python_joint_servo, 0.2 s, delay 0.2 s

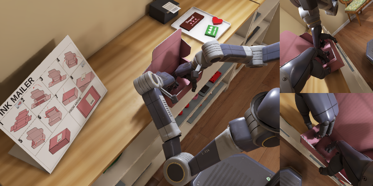R joints 12 42 -62 100 22 -98 49, 437 8 825, -20 0 -98, 97 16 -20, 64, tips 15 8 124, 24 87 125, 6 86 125, -10 41 66, -21 39 60. L joints 44 47 -60 90 80 -86 -60, 472 109 855, 9 -12 -99, -2 99 -13, 17, tips 15 -31 123, 24 -63 125, 6 -64 125, -10 -41 62, -21 -40 56. Torso joints 515. Base. Camera 82 767 1816, 38 -48 -79, -77 -63 1
right.servo_j([0.213, 0.733, -1.089, 1.746, 0.379, -1.716, 0.852])
right.gripper.move(0.064)
right.move_thumb(0.015, 0.008, 0.124)
right.move_index(0.024, 0.087, 0.125)
right.move_middle(0.006, 0.086, 0.125)
right.move_ring(-0.010, 0.041, 0.066)
right.move_little(-0.021, 0.039, 0.060)
left.servo_j([0.772, 0.826, -1.047, 1.562, 1.400, -1.496, -1.055])
left.gripper.move(0.017)
left.move_thumb(0.015, -0.031, 0.123)
left.move_index(0.024, -0.063, 0.125)
left.move_middle(0.006, -0.064, 0.125)
left.move_ring(-0.010, -0.041, 0.062)
left.move_little(-0.021, -0.040, 0.056)
torso.move(0.515)
base.move(0.000, 0.000, 0.000)

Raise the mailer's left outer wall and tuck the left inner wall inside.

right.servo_j([0.212, 0.714, -1.086, 1.709, 0.423, -1.726, 0.843])
right.gripper.move(0.060)
right.move_index(0.024, 0.086, 0.125)
right.move_middle(0.006, 0.079, 0.128)
left.servo_j([0.716, 0.861, -1.111, 1.570, 1.272, -1.498, -0.957])
left.gripper.move(0.003)
left.move_thumb(0.015, -0.035, 0.122)
left.move_index(0.023, -0.061, 0.124)
left.move_middle(0.006, -0.062, 0.124)
left.move_ring(-0.011, -0.041, 0.060)
left.move_little(-0.021, -0.041, 0.054)
torso.move(0.514)
